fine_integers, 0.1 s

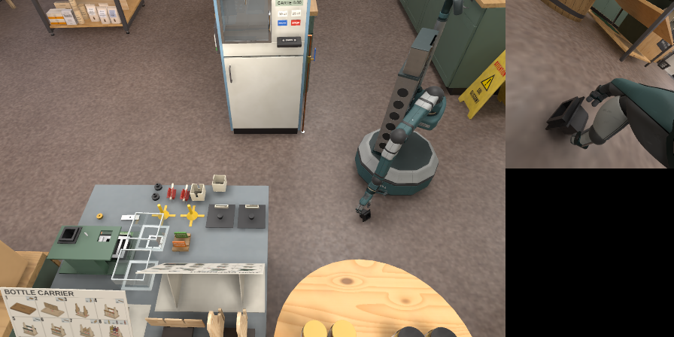R -50 -503 72, 12 -6 -99, -42 -91 0, 70, tips 15 5 124, 24 89 126, 6 89 125. Base. Camera 54 -1946 2067, -37 53 -76, 85 53 -5
-5009,-50343,7235,30346,-6592,1972,6988,1480,457,12420,2368,8949,12570,628,8942,12524,0,0,0

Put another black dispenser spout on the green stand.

-4814,-50403,6324,30352,-6575,1997,6392,1480,957,12420,2368,8649,12570,628,8442,12524,0,0,0
